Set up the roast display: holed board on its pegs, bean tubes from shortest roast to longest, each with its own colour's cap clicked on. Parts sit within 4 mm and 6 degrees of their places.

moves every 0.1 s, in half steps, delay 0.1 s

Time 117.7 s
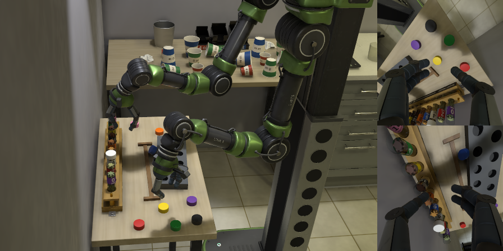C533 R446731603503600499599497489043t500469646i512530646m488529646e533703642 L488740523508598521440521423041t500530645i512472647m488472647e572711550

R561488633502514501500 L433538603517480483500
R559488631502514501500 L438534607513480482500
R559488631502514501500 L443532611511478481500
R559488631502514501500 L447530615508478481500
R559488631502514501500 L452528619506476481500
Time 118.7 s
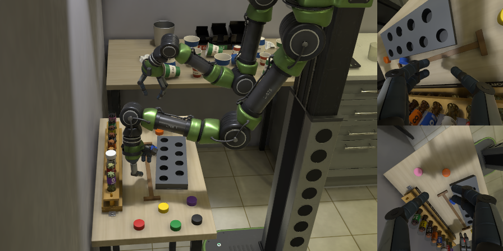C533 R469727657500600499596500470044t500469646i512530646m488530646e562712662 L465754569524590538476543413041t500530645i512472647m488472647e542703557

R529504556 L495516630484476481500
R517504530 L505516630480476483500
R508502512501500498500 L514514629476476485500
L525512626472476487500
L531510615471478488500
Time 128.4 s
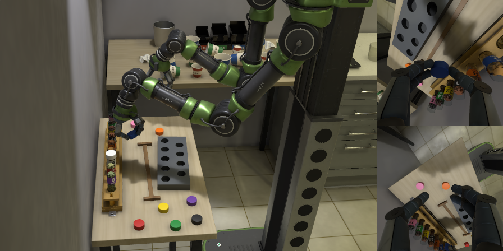C533 R474728669500600500595500468044t500469646i512530646m488530646e568712662 L452737594515596525421527444028t500523644i512480646m488477646e538699566

L449472436510530535500
L443476431510528535500
L444484429510526532500
L454500440506520524500t500484495m500517494
L470512459504514517500
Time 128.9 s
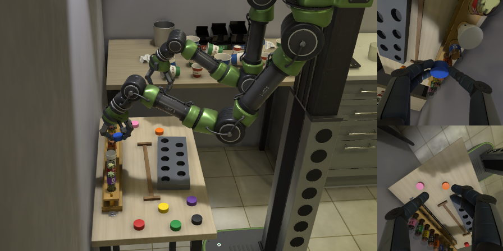C533 R475728669500600500595500468044t500469646i512530646m488530646e568712662 L440732581498595530407509465028t500523644i512480646m488477646e541701559

L484514479
hold
hold
hold
hold
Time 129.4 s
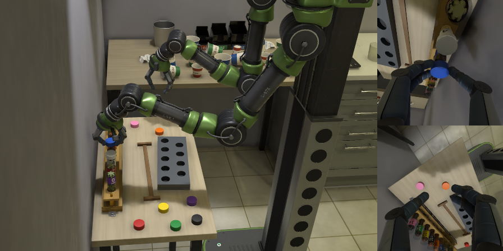C533 R475728669500600500595500468044t500469646i512530646m488530646e568712662 L436734576493594532404503471028t500524645i512480646m488477646e541702557

L503500500
L502502501
L503506503
L503508503
L504512501
L503512500
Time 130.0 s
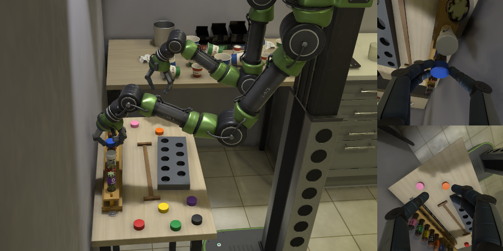C533 R474728669500600500595500468044t500469646i512530646m488530646e568712662 L436735577493594532404503471028t500524645i512480646m488477646e541702557

L501512498
L501512498
L501514498
L503512500
hold
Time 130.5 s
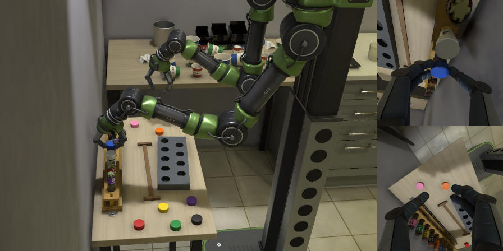C533 R474728669500600500595500468044t500469646i512530646m488530646e568712662 L436738576493594532404503471028t500524645i512480646m488477646e541702557

hold
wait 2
Lt500492498i500508498m500508498
Lt500499500i500501500m500501500
Lt500501500i500498500m500498500
Lt500502500i500497500m500497500
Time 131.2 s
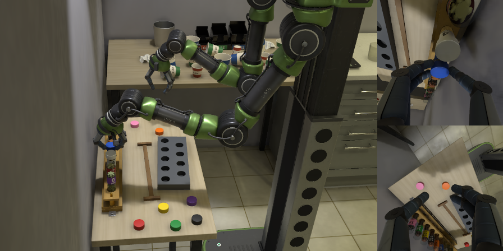C533 R474728669500600500595500468044t500469646i512530646m488530646e568712662 L436739577493594532404503471029t500525645i512480647m488477646e542702557

Lt500503500i500496500m500496500
Lt500506500i500492500m500495500
hold
Lt500503500
hold
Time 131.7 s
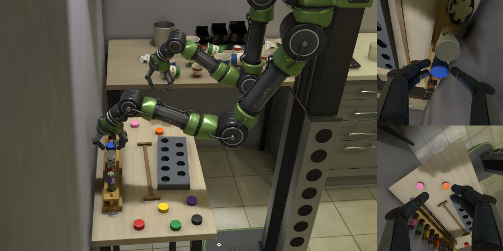C533 R474728669500600500595500468044t500469646i512530646m488530646e568712662 L436739577493594532404503471041t500530645i512472647m488471646e542702557

hold
Lt500501500i500498500m500498500
hold
L503492500
L503480500
L502472501494500498500
L502474504483500496500
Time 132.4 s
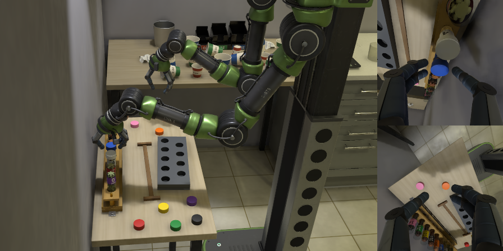C533 R474728669500600500595500468044t500469646i512530646m488530646e568712662 L436737577493594532404503470046t500532645i512469647m488469646e542702557

L500478506471500494500
L502482507465500492500
L502484507462500492500
L502486510462500492500
L502488507467500493500
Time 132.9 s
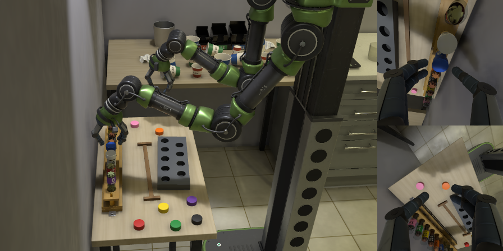C533 R474728669500600500595500468044t500469646i512530646m488530646e568712662 L436734577497599512405501470046t500532645i512469647m488469646e537700561

hold
hold
hold
hold
hold
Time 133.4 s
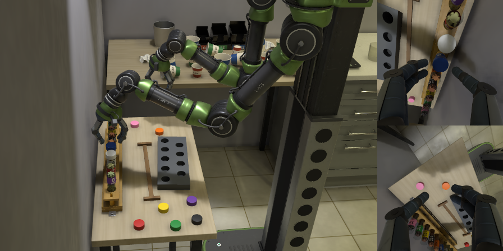C533 R474728669500600500595500468044t500469646i512530646m488530646e568712662 L436733578500600500405500470046t500532645i512469647m488469646e535698564

L500502500t500492500i500509500m500508500
L497506500t500489500i500512500m500512500
Lt500489500i500512500m500512500
Lt500489500i500513500m500512500
L501500498t500489500i500511500m500511500
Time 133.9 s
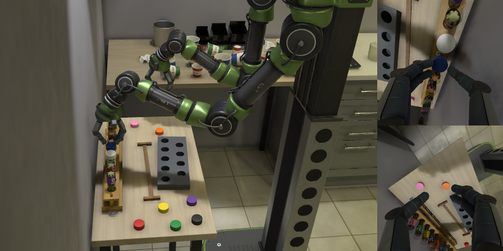C533 R474728669500600500595500468044t500469646i512530646m488530646e568712662 L435733578500600500405500470025t500522645i512480647m488479647e534698564

Lt500496499i500504499m500504499
Lt500498500i500503499m500502500
Lt500497499i500504499m500503499
Lt500490496i500509497m500508497
Lt500501500i500500501m500501500
Lt500495498i500504498m500505498
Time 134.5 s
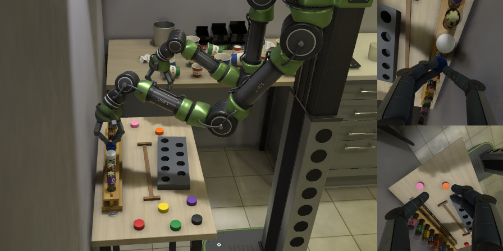C533 R475728669500600500595500468044t500469646i512530646m488530646e568712662 L435734578500600500405500470006t500512644i512490646m488488646e534697564

Lt500503503i500497502m500499502
Lt500498500i500503499m500501500
Lt500492497i500508497m500506498
Lt500499500i500501500m500501500
L503500500t500503502i500496502m500498502
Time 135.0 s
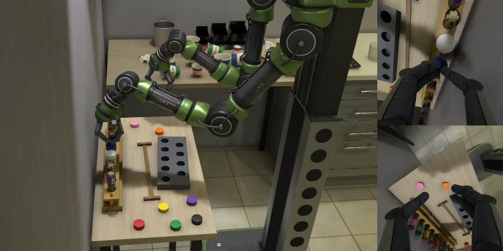C533 R474728669500600500595500468044t500469646i512530646m488530646e568712662 L435734578500600500405500470000t500507643i512495644m488493644e534697564

L503504500
L503510500m500497501
L503516500
L503520500
L503526500
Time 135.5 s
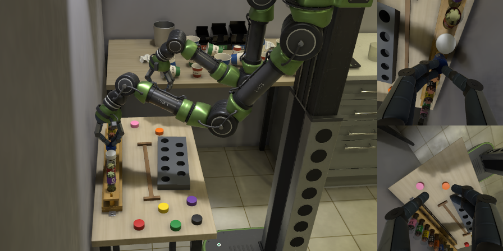C533 R475728669500600500595500468044t500469646i512530646m488530646e568712662 L435735578500600500405500470005t500512645i512489647m488489646e535698564

L504536498
L504544498
L504550498m500499501
L504556498i500499501
L505560497t500495498i500503499m500503499
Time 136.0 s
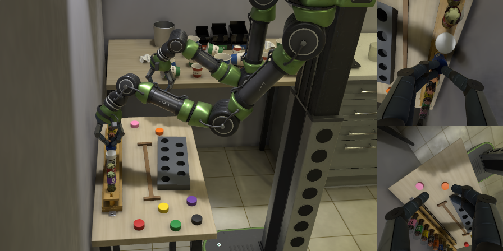C533 R475728669500600500595500468044t500469646i512530646m488530646e568712662 L435736578498600500405498470004t500511644i512490645m488490645e534697564

L505562497t500489496i500508498m500508498
Lt500483492i500512495m500512495
Li500511497
Lt500491497m500506499
Lt500494498
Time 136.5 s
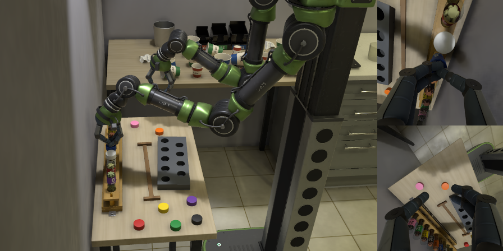C533 R475728669500600500595500468044t500469646i512530646m488530646e568712662 L434737578497600500405498470000t500502639i512497641m488497641e534698564

hold
L507534498501500496500
L501506498500500497500
L501486498500500500500t500496500i500501501m500501501
L505472497t500509504i500489504m500489504
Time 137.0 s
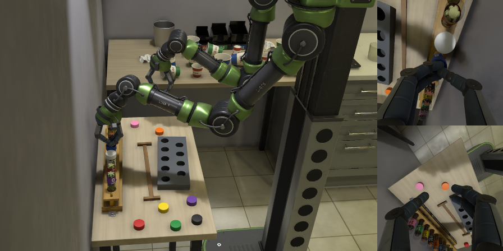C533 R475728669500600500595500468044t500469646i512530646m488530646e568712662 L435737578498600500405498470000t500503640i512498642m488498642e535698564

L526466488t500522505i500477504m500477504
L559468477t500527505i500474504m500474504
L592484463500500500500t500521503i500480502m500480502
L612500451
L620514445
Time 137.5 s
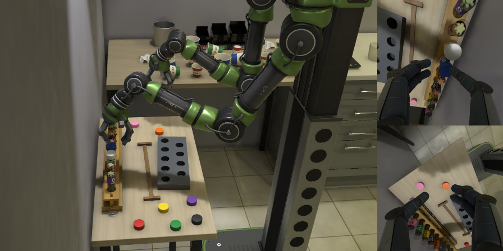C533 R475728669500600500595500468044t500469646i512530646m488530646e568712662 L444732574497600500405497470039t500529646i512473647m488473647e541701562

L623524441500502497500
L626528441
L627532443
L629534444
L627536445500500497500
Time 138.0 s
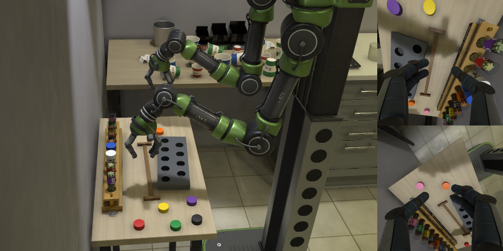C533 R474728669500600500595500468044t500469646i512530646m488530646e568712662 L469737563498600500404498471043t500531646i512470647m488470647e565710556

L625540446
L623544447
L620552447500502497500
L618560448
L608568453
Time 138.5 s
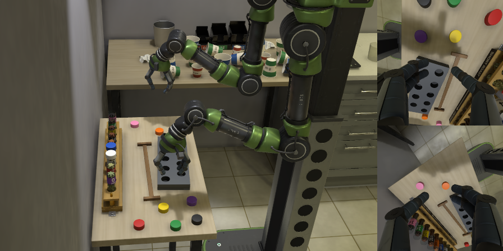C533 R475728669500600500595500468044t500469646i512530646m488530646e568712662 L494746551499600500404499471043t500531646i512470647m488470647e593711552

L593578461
L569576472
L544568482
L523548491
hold
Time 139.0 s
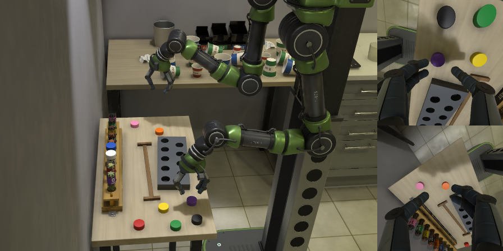C533 R475728669500600500595500468044t500469646i512530646m488530646e568712662 L510761545500600500404500472043t500531646i512470647m488470647e612707555

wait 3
L503500500
hold
hold
L502502501
hold
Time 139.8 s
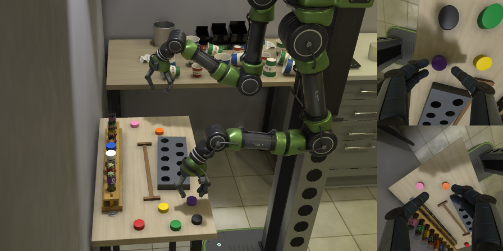C533 R475728669500600500595500468044t500469646i512530646m488530646e568712662 L510763544500600500404500472043t500531646i512470647m488470647e613707555

hold
hold
L502508501
L500516503
L500528503
L500536503500500500500t500495500i500504500m500504500
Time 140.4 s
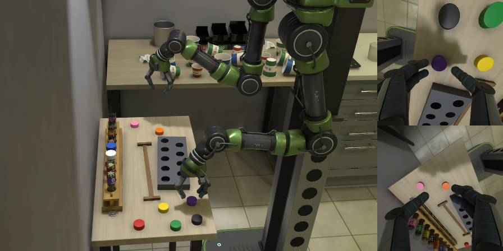C533 R475728669500600500595500468044t500469646i512530646m488530646e568712662 L510765545500600500404500472043t500531646i512470647m488470647e613707555

L502536501i500505500m500505500
L502530501t500495500m500505500
L503518500t500494500i500505500m500505500
Lt500495500i500505500m500505500
Lt500497500i500505500m500505500
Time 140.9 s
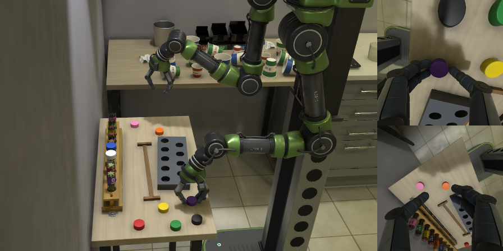C533 R474728669500600500595500468044t500469646i512530646m488530646e568712662 L510771545500600500404500472033t500525646i512475646m488475647e613707555

Lt500496498i500503499m500503499
Lt500488496i500507498m500508498
L500498500t500481493i500512496m500513496
L500484500t500480492i500514495m500514495
L496466499i500515495m500516495
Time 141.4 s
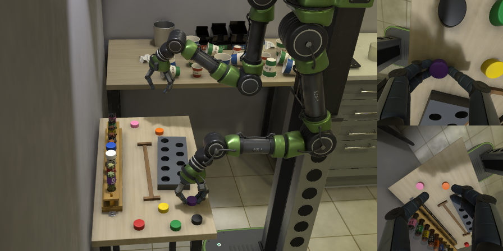C533 R475728669500600500595500468044t500469646i512530646m488530646e568712662 L510771545500600500404500472028t500522645i512476646m488477647e613707555

L477442499t500482493i500516495
L454422498
L426412498500500497500
L406414496
L389418495
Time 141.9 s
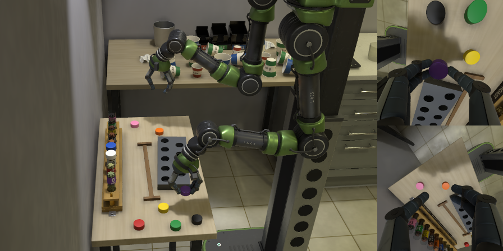C533 R475728669500600500595500468044t500469646i512530646m488530646e568712662 L502758545501600500404501472027t500521644i512476646m488477647e606709554

L382426494500498497500
L378430496501498498500
L375436496501498498500
L375438496501498498500
L373442495
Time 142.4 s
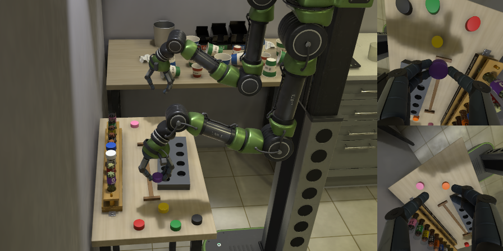C533 R474728669500600500595500468044t500469646i512530646m488530646e568712662 L477744543502600501404503471027t500521644i512476646m488477647e578712553

L370444495501500498500
L370448495
L375456493500500500500
L386468495
L413486497500498500500
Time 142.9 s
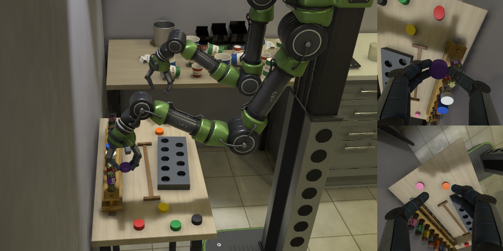C533 R474728669500600500595500468044t500469646i512530646m488530646e568712662 L450734542504600501405504470027t500521644i512476646m488477647e549705551

L442502498
L470506498
hold
L498500499
hold
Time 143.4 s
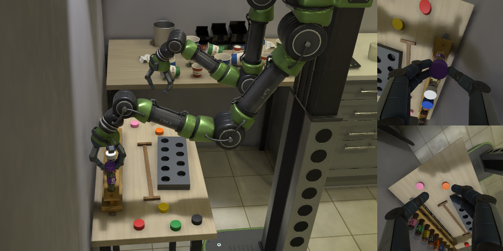C533 R475728669500600500595500468044t500469646i512530646m488530646e568712662 L440734542504600501405505470027t500521644i512476646m488477647e538700551

Lt500483494m500517494
hold
L502500501
L503502503
L505506504
L504510501
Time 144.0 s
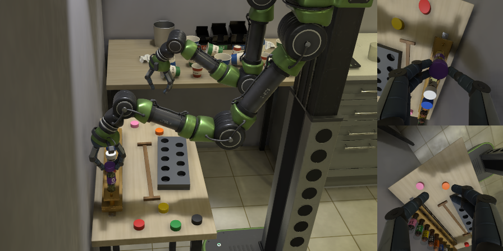C533 R474728669500600500595500468044t500469646i512530646m488530646e568712662 L440734542504600501405504470027t500521645i512477646m488477646e538700551

L504512501
L503512500
L503512500
L503512500
L503514500
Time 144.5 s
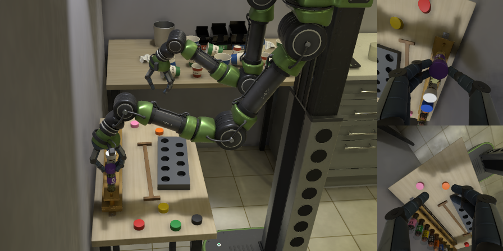C533 R475728669500600500595500468044t500469646i512530646m488530646e568712662 L440737542504600501405504470027t500521645i512477646m488477646e539701551

L503514500
hold
hold
hold
hold
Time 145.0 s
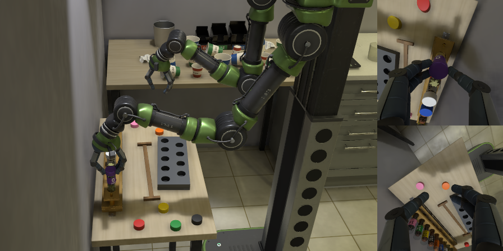C533 R475728669500600500595500468044t500469646i512530646m488530646e568712662 L440739542504600501405504470027t500521645i512477646m488477646e539701551

L501504498t500473488i500524490m500525490
L501508498t500463479i500533484m500533484
L503516500t500462478i500534484m500534483
L503522500i500533485m500534484
L503530500t500463479
L503536500
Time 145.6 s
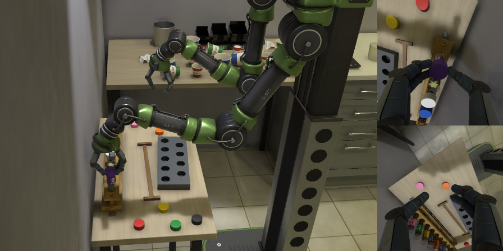C533 R475728669500600500595500468044t500469646i512530646m488530646e568712662 L440740542503600501405504470026t500520644i512477646m488477646e539701551

Lt500462477i500532486m500533485
L504534498
hold
hold
hold
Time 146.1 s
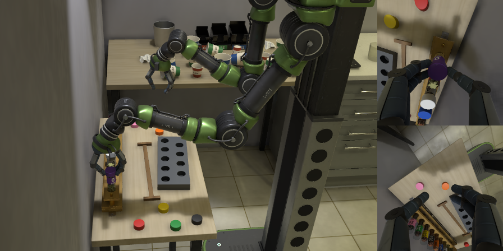C533 R475728669500600500595500468044t500469646i512530646m488530646e568712662 L439741542503600501405503470026t500519643i512476646m488476646e539701551

hold
L506512500t500481492i500518495m500519495
L503498500500500500500t500501500i500501500m500501500
L501496498t500501500i500499500m500499500
L500494500t500502500i500498500m500498500
L503484500t500503500i500497500m500497500
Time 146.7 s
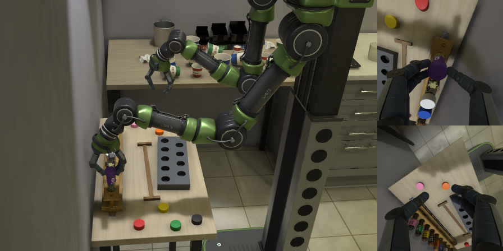C533 R474728669500600500595500468044t500469646i512530646m488530646e568712662 L439741542504600501405504470030t500521643i512474646m488474646e539701551

L506472500
L513472490t500502500i500498500m500498500
L524484478499498502500t500502501i500499500m500499500
L543508458499494502500t500504501
L559530440499490502500t500505502
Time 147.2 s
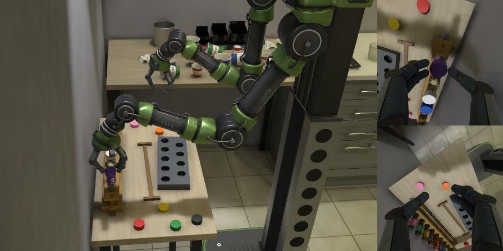C533 R475728669500600500595500468044t500469646i512530646m488530646e568712662 L440737541503600501405503470036t500524643i512471646m488471646e540701551

L572548424499486502500t500505502
L580560418499484502500t500504501m500499500
L582568415500482503500t500503501
L582574415497480503500
L575578424497482503500
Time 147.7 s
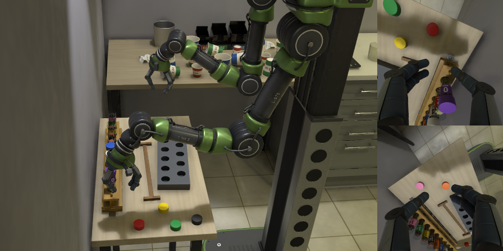C533 R475728668500600500595500468044t500469646i512530646m488530646e568712662 L454746526502600501408502461042t500530645i512471646m488470646e553707548

L566578435497484503500
L547568453
L529554472499494502500
L516534487
L507516495500498500500
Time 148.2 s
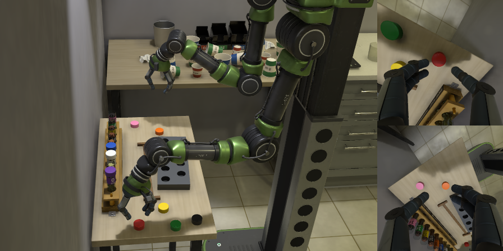C533 R475728668500600500595500468044t500469646i512530646m488530646e568712662 L466761514500600500412500452043t500531646i512471646m488470646e564710547

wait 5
L502498501
hold
hold
L499506504
L498516506
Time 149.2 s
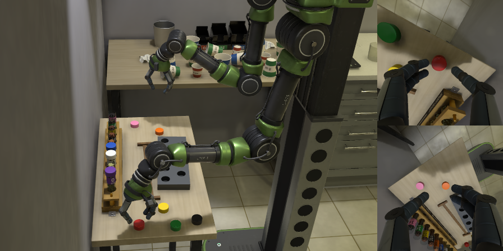C533 R475728668500600500595500468044t500469646i512530646m488530646e568712662 L466763513500600500413500451043t500531646i512471646m488470646e565710547

L499528504
L500538503t500496500i500503500m500504500
L502536501t500495500i500504500m500505500
L502532501t500495500
Lt500495500i500504500m500505500
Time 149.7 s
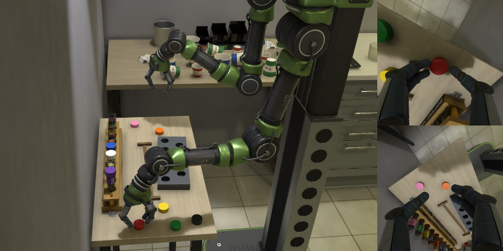C533 R475728668500600500595500468044t500469646i512530646m488530646e568712662 L466770514500600500413500451037t500527646i512473646m488473646e564710547

Lt500495500i500504500m500505500
Lt500495500i500504500
L503500500t500499500i500499500m500500501
Lt500493498i500505499m500505499
L503498500t500485494i500510497m500511496
L503484500t500480492i500516495m500516494
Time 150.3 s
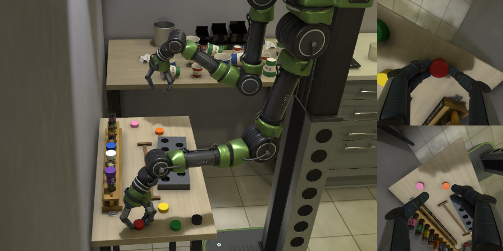C533 R475728669500600500595500468044t500469646i512530646m488530646e568712662 L466771514500600500413500451030t500523646i512475646m488476647e564710547

L502462501t500482493m500515495
L499430504500502500500i500516495m500516495
L495402509500506497500
L488380521500510497500
L479370532500512497500
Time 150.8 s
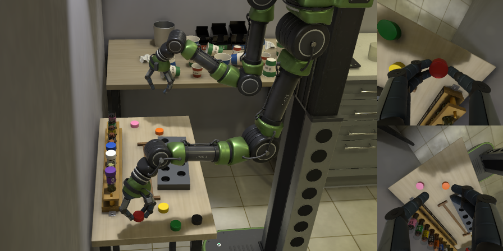C533 R475728668500600500595500468044t500469646i512530646m488530646e568712662 L465760515500600500412500453028t500521645i512476646m488477646e564710547

L467374551501512498500
L456386568503514497500
L443406586503514497500
L434426599503514497500
L428446610503514497500
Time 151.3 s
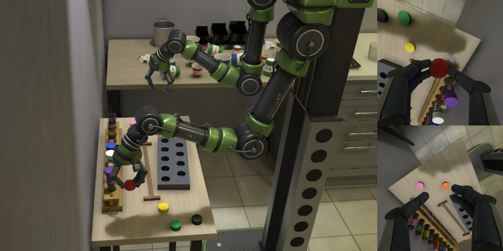C533 R475728668500600500595500468044t500469646i512530646m488530646e568712662 L457737527502600500408502461028t500521645i512476646m488477646e555707548

L424462614501512498500
L424478611501512498500
L431492604501510498500
L448508580
L467520551500504500500
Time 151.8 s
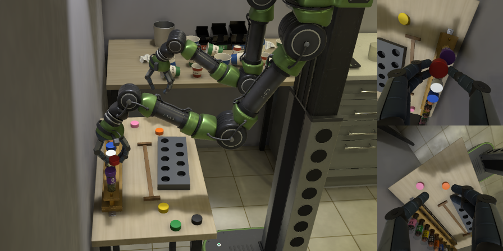C533 R474728669500600500595500468044t500469646i512530646m488530646e568712662 L441731549504600501405504469028t500521645i512476646m488477646e540701553

L485518527
hold
hold
hold
hold
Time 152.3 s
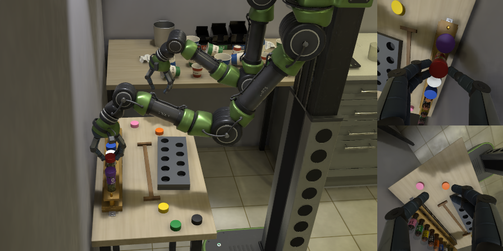C533 R475728669500600500595500468044t500469646i512530646m488530646e568712662 L438734554504600501405504470028t500521645i512476646m488477646e536699555

L501500498
L501502498
L500506500
L502510501
L503512500
L503512500
